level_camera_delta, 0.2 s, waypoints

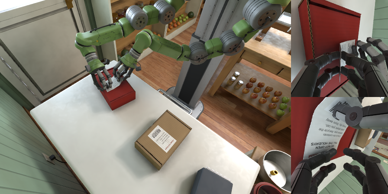R -181 633 517, 44 61 -66, 60 -74 -29, 13, tips 19 -13 146, 18 16 147, -18 16 146, -18 -16 147. L -122 632 587, -56 74 -38, -62 -67 -41, 0, tips 19 7 145, 18 -5 145, -18 -5 145, -18 7 145. Base. Camera 1623, 4 81 59, 100 -5 0

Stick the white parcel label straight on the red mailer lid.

R502508500501500501505t500495502i500500499m500500500r500500500 L500500500500500499501t499490494i500509496m501509496r501485491 B500500500
